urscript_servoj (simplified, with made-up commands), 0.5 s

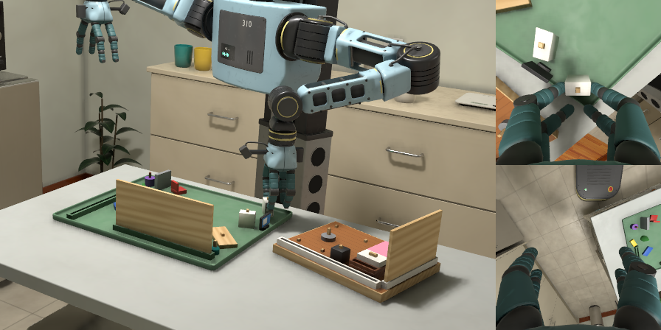R joints 119 51 -99 107 -69 98 146, 432 -196 294, 0 0 -100, 0 100 0, 112, tips 19 -66 131, 19 66 131, -19 66 131, -19 -66 131. L joints 98 106 -121 135 -108 76 -88, 286 374 49, 0 0 -100, -50 -87 0, 30, tips 18 22 131, 19 -24 131, -19 -14 129, -19 16 129. Torso joints 706. Base. Camera 1240 1401 577, -61 -73 -31, -78 63 6
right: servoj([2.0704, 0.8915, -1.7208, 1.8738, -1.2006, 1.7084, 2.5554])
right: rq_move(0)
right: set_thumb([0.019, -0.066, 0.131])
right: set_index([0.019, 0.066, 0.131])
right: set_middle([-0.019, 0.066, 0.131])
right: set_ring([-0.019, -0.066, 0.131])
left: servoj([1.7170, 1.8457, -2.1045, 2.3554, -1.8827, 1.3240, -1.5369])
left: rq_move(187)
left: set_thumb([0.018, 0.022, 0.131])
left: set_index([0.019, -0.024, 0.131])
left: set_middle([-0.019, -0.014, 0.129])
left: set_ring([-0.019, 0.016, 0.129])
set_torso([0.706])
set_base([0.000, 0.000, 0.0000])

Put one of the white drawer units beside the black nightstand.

right: servoj([2.0718, 0.8897, -1.7197, 1.8706, -1.1989, 1.7107, 2.5545])
left: servoj([1.8339, 1.9111, -1.9974, 2.2391, -1.7479, 1.4922, -1.2041])
left: rq_move(223)
left: set_thumb([0.018, 0.015, 0.129])
left: set_index([0.019, -0.010, 0.128])
left: set_middle([-0.019, -0.011, 0.128])
left: set_ring([-0.019, 0.013, 0.128])
set_torso([0.705])
set_base([0.000, 0.000, -0.0002])
